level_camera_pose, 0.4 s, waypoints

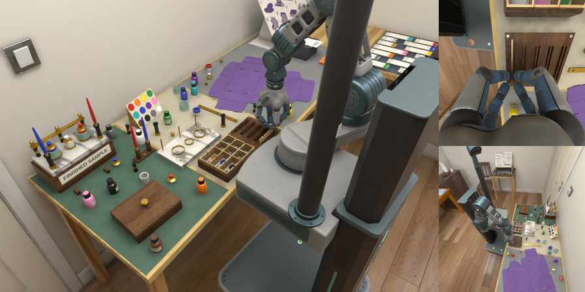R 167 771 982, 1 100 0, -13 0 99, 19, tips 0 -19 158, 19 0 158, 0 19 157, -19 0 158. Base. Camera 1595, -2 67 74, 100 3 0
R542693495501600500487500599019t500500500i500500500m500500500r500500500 B500500500

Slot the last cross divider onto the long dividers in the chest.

R542695495500600500487500599019t500499500r501500500
